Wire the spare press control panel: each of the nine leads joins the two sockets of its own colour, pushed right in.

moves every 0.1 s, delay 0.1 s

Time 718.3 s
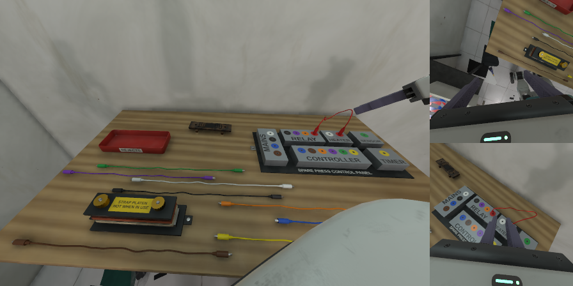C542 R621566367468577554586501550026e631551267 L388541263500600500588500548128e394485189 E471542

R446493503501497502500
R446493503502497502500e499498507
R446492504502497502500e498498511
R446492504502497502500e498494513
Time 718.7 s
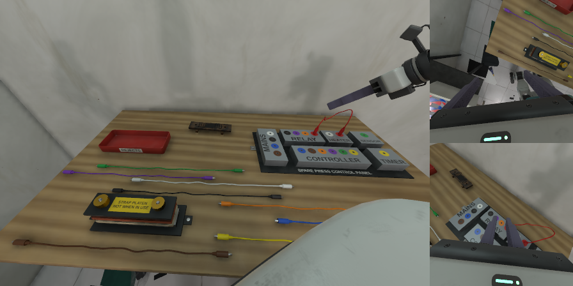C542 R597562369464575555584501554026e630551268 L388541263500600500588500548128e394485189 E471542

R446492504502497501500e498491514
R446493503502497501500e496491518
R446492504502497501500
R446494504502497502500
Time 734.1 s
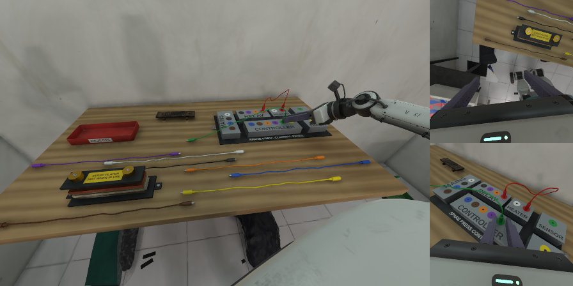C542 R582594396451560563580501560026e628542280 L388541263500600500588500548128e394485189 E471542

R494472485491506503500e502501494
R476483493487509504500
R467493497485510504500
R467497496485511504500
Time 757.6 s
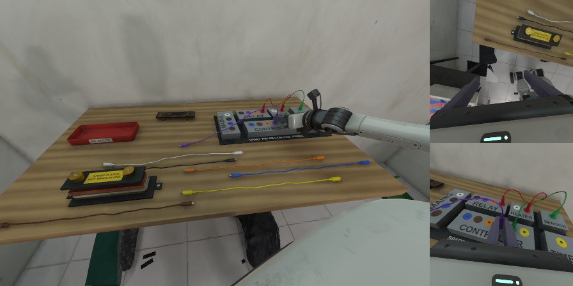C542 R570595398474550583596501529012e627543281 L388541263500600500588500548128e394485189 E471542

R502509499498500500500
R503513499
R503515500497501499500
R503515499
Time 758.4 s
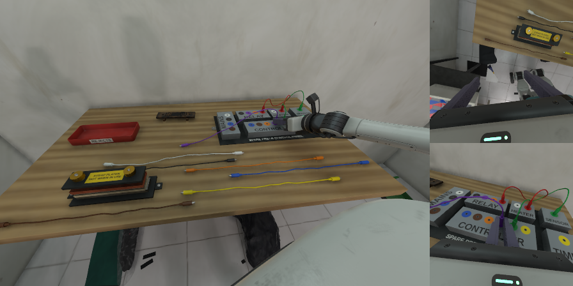C542 R570597399474549583596502530012e627543283 L388542263500600500588500548128e394485190 E471542

hold
hold
hold
R502510499497501499500
R500502500499500500510
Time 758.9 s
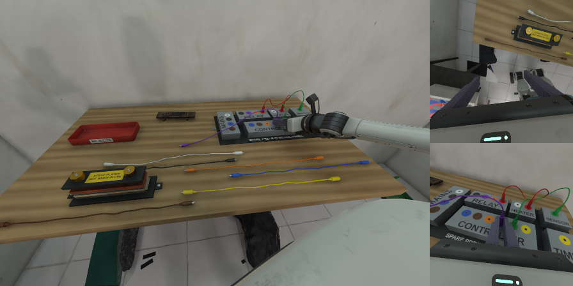C542 R570598399474550583596501530012e627543283 L388542263500600500588500548128e394485190 E471542

R499500500500500500500
hold
hold
R500499499
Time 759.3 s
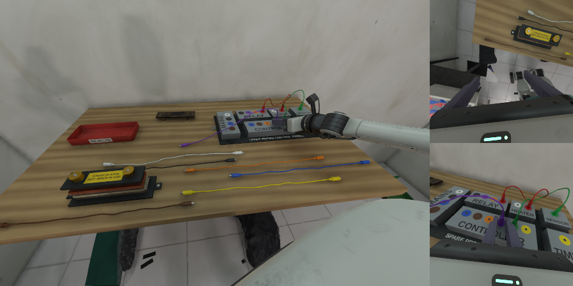C542 R570598398474549583596501530022e627543282 L388541263500600500588500548128e394485189 E471542

R503494491
R507487481499500500508e508507476
R508475475497501501500e509504471
R504467476495503502500
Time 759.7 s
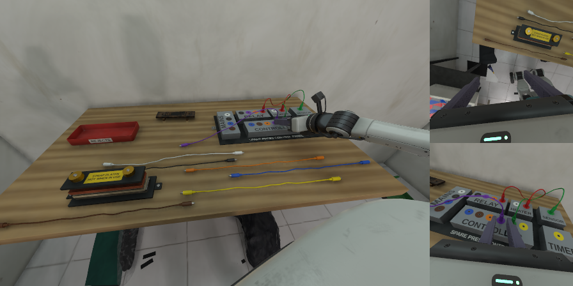C542 R572593392474551582596502529030e629545277 L388541263500600500588500548128e394485189 E471542

R490472484491505504500
R475481491487507506500
R468490494485507506500
R468495494484508506500
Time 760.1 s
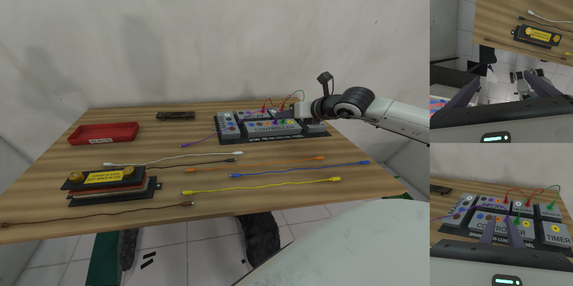C542 R566583386477561576597512520030e630543275 L388541263500600500588500548128e394485189 E471542

R468497494484508506500
R468499495485508506500
R468500495485508506500
R468500494485508507500
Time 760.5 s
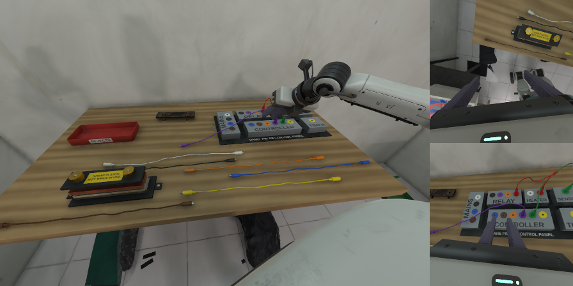C542 R552582383479576562597524504030e623539291 L388541263500600500588500548128e394485189 E471542

R468500494485508507500
R469500494485508506500
R469500494485508506500
R469500494485508506500
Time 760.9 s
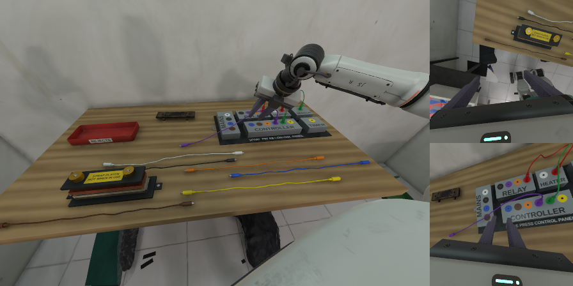C542 R538582380478586545594532485030e614534304 L388541263500600500588500548128e394485189 E471542

R469500494485508506500e476488521
R468500494485508507500
R468499495485507507500
R469501494485507506500
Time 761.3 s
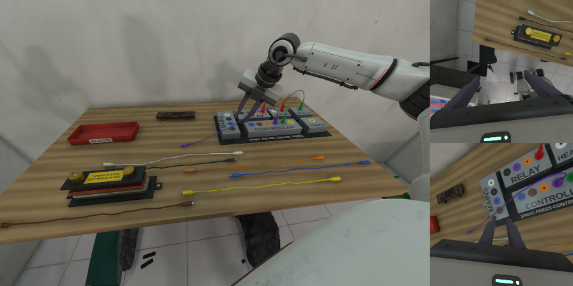C542 R523581378474593527587535466030e602529314 L388541263500600500588500548128e394485189 E471542

R469501494485508506500
R468500494485508507500
R468500494485508507500
R469500495485508506500
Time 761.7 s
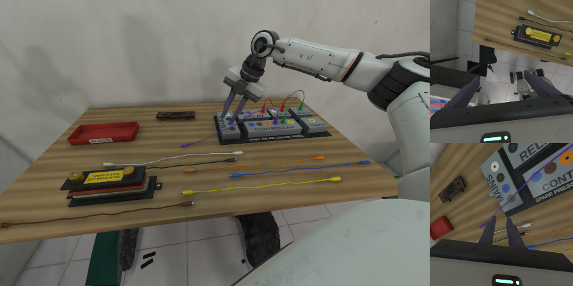C542 R509582375467594508579532447030e591528321 L388541263500600500588500548128e394485189 E471542

R469500494485508506500
R469500494485508507500
R469501494485508507500
R469501494485508506500
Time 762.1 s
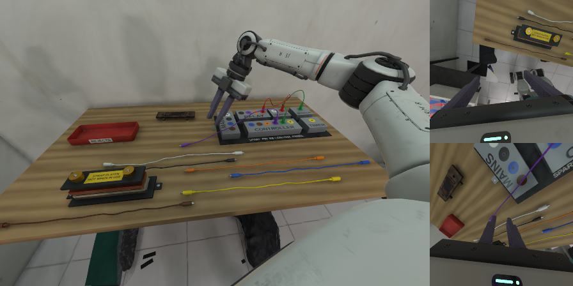C542 R496582372458590491568525431030e579529326 L388541263500600500588500548128e394485189 E471542

R469503494485508506500
R469505495486508507500
R470509495485508507500
R471513495485508506500
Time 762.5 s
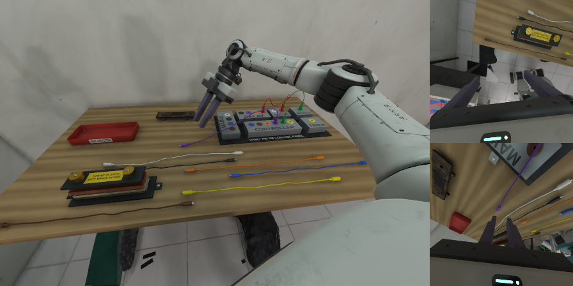C542 R482583369447582476557513419030e568533329 L388541263500600500588500548128e394485189 E471542

R470520495487508506500
R472526495489507506500
R479528496492504503500
R487525498
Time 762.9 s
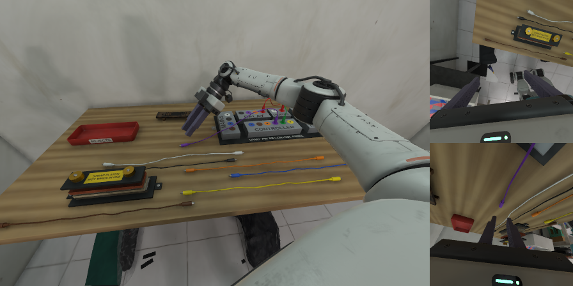C542 R469593367438571467548501412030e558541330 L388541263500600500588500548128e394485189 E471542

R494514499500500501500
hold
R500500500
R500500500
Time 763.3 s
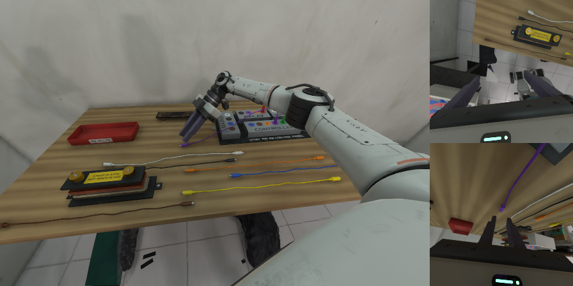C542 R467598367437570466547500412030e555545330 L388541263500600500588500548128e394485189 E471542

R500502500
R500511501
R500522501500499499500
R500524500
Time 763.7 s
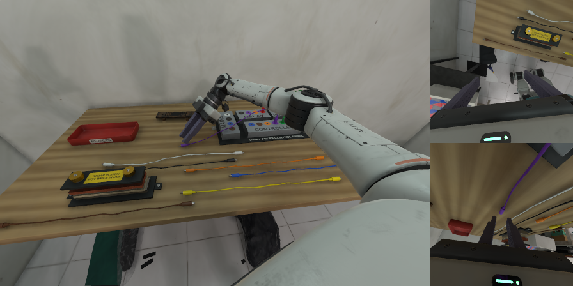C542 R467602367438571466548500412030e554546330 L388541263500600500588500548128e394485189 E471542

R500519500
R500510500
hold
hold
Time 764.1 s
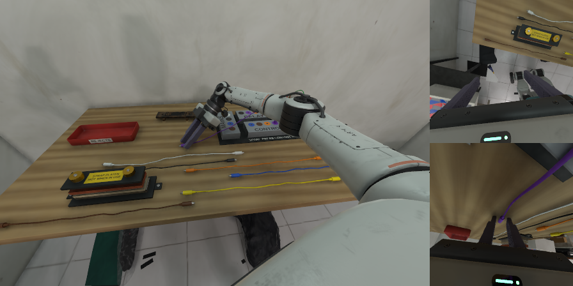C542 R467608367438571466548500412030e552550329 L388541263500600500588500548128e394485189 E471542

R500502500500500500470
hold
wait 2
R500502500
hold
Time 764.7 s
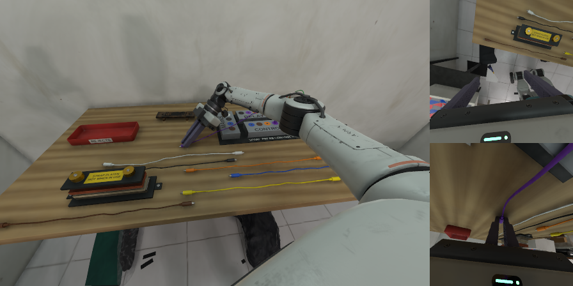C542 R467608367438570466548500412012e552550329 L388541263500600500588500548128e394485189 E471542

hold
hold
R503491502
R506480504502499498500
R510470507505498496500
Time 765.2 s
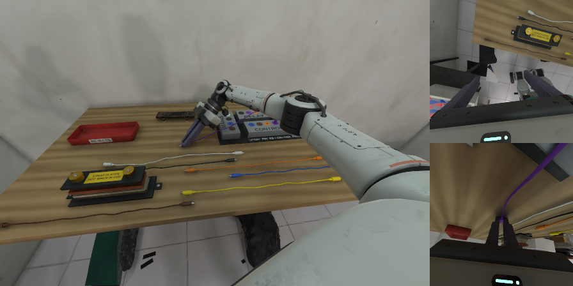C542 R468605368438571466548500412011e552549329 L388541263500600500588500548128e394485189 E471542

R515467509509496493500
R519470511511494491500e504469501 Le500500501
R521476512512493490500
R523481514513493490500
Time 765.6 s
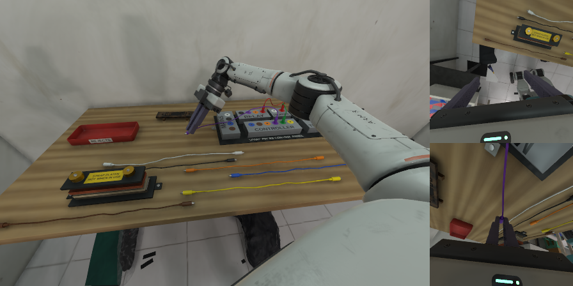C542 R475592372449582473554507416011e555538330 L388541263500600500588500548128e394485189 E471542

R525486515514493490500
R526489516513493490500
R528492517513493489500
R528495517514493489500
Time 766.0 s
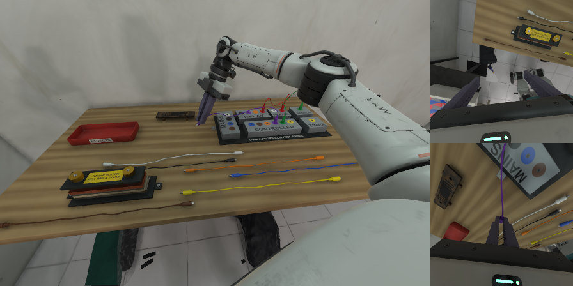C542 R486586379464592486565514425011e557529330 L388541263500600500588500548128e394485189 E471542

R528496516514493490500
R529497516513494490500
R529497517513494490500
R528497517513493490500
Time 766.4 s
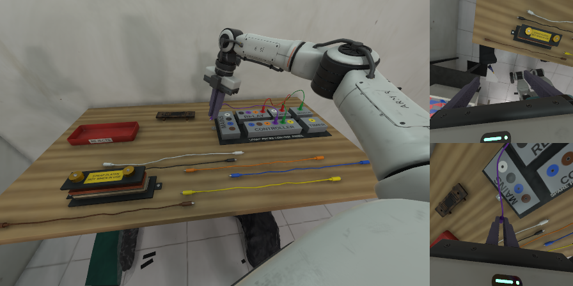C542 R499584386480598504574518436011e562524329 L388541263500600500588500548128e394485189 E471542

R528497517513493490500
R529498517514494490500
R529497517514494490500
R528497517513493490500
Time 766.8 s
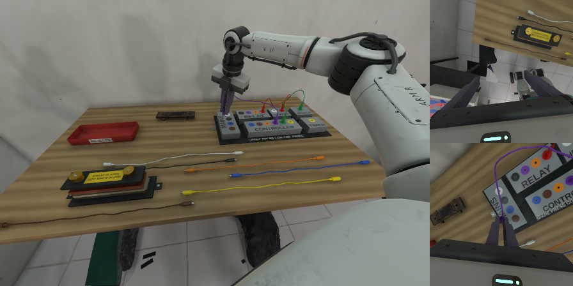C542 R511583394494597523583518448011e569521327 L388541263500600500588500548128e394485189 E471542

R528498517513493490500
R528498517513493490500e517496494
R528498518513494490500e516496494
R528499519514494490500
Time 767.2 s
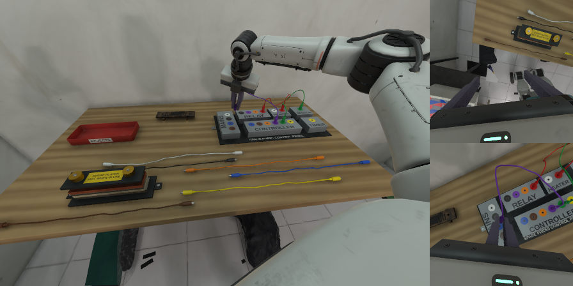C542 R524582402504591542591514460011e577519325 L388541263500600500588500548128e394485189 E471542

R527501519514493490500
R526502521513493489500
R524504524513494490500
R521511528511495492500
